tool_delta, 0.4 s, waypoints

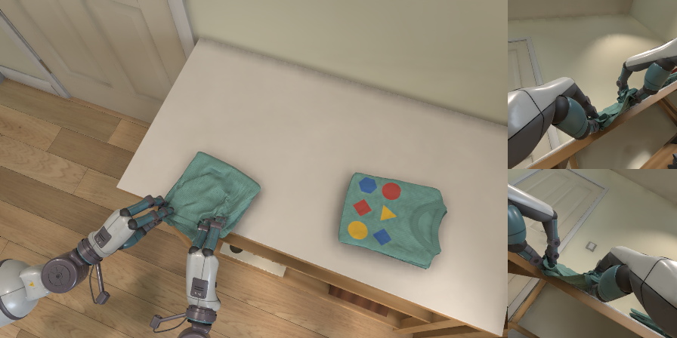R -148 951 254, 19 47 86, 11 -88 46, 5, tips 22 59 151, 29 83 154, 6 87 153. L -270 946 304, 70 46 54, -36 89 -29, 0, tips 21 -46 153, 31 -66 156, 6 -65 154. Base. Camera 1743, -5 92 40, 100 6 0

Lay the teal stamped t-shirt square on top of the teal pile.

R500502499501500500495t503526486i500478493m501496499 L500498499499500500500t504466485i498526488m500511494 B500500500
